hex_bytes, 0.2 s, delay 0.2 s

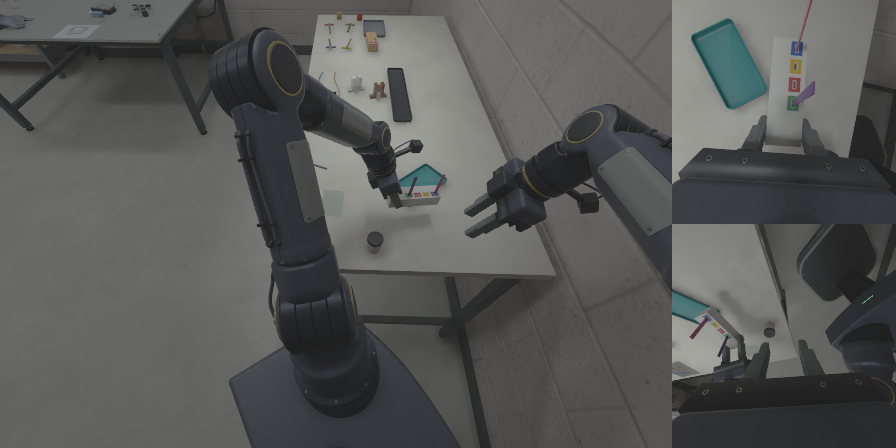R 260 448 318, -38 92 8, -22 0 -98, 40. L 164 609 516, 40 91 4, 10 0 -100, 45. Camera 718, 0 82 57, 100 0 0

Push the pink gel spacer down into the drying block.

800800800800800800A228F96969238A8812687AEA
